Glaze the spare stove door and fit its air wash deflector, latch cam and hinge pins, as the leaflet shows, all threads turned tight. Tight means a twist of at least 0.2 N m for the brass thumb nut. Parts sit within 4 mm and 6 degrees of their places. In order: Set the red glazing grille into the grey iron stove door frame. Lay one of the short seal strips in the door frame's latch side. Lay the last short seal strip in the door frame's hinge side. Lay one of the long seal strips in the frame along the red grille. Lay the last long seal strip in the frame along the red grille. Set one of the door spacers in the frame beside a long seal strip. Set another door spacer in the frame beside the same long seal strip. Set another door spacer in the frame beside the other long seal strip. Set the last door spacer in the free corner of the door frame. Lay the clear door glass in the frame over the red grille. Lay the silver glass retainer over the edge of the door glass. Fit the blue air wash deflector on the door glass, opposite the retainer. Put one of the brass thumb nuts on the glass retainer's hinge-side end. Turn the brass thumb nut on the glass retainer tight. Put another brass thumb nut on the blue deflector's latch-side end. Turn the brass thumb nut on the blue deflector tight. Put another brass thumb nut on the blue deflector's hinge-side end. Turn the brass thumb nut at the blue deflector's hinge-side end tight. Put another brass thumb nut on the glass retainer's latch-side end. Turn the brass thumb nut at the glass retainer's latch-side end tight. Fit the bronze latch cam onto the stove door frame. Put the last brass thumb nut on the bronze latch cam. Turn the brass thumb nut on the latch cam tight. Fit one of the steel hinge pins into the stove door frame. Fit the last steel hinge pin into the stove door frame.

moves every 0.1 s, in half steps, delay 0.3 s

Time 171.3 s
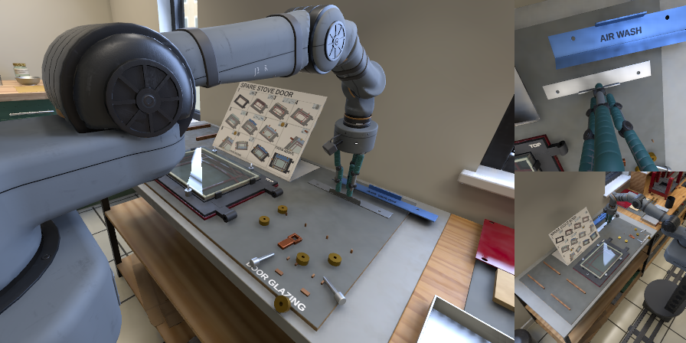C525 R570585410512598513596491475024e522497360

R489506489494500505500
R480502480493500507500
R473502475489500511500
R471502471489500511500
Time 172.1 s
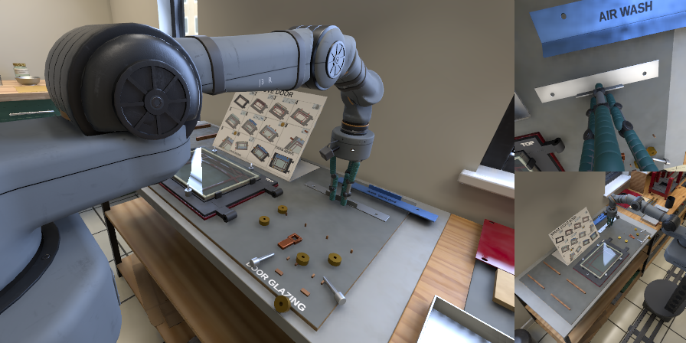C525 R565589404504600504597497475024e523499360

hold
hold
R500498500500500500476
hold
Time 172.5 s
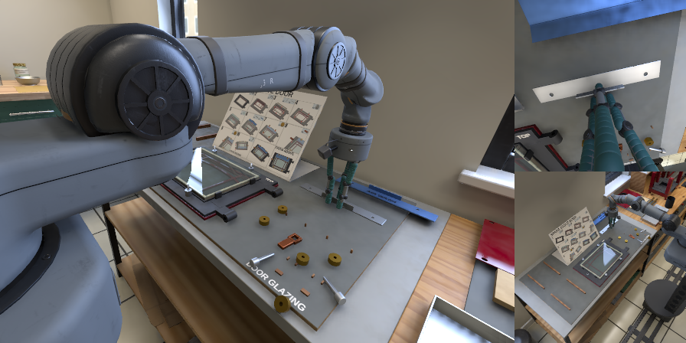C525 R562589402500600500597500475024e523500360

hold
R500500498
hold
hold
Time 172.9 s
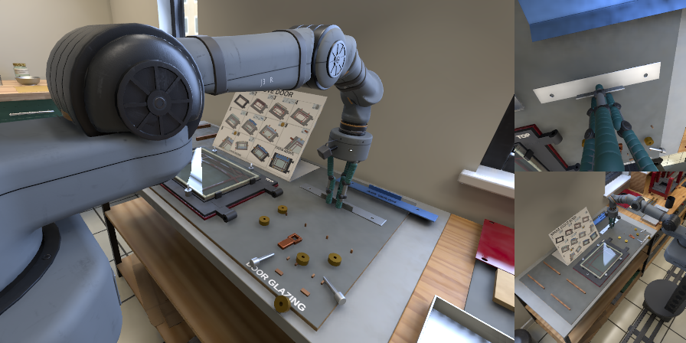C525 R562589402500600500597500475012e523500360

hold
hold
hold
hold
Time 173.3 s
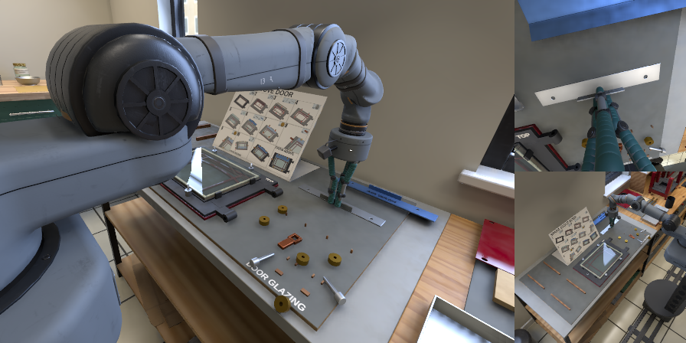C525 R562589402500600500597500475008e523500360

R500482500
R500462500
R496438502
R484426502
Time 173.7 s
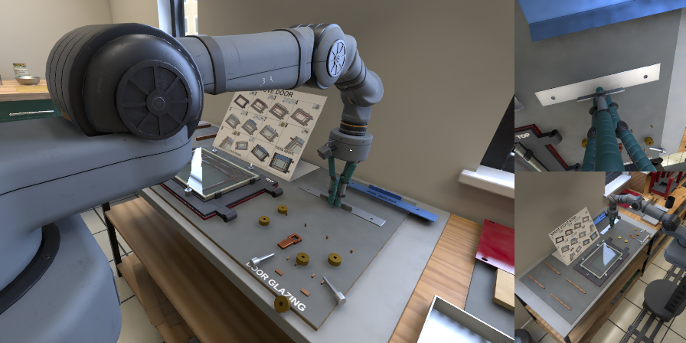C525 R562589401500600500597500475008e523499360

R455434509
R427454514
R405476518
R397490517
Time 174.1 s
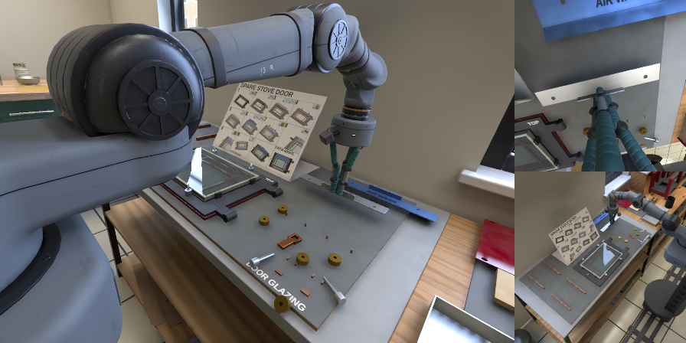C525 R560576402500600500597500475008e519487360

R397498513
R397498511
R395498511
R395498511
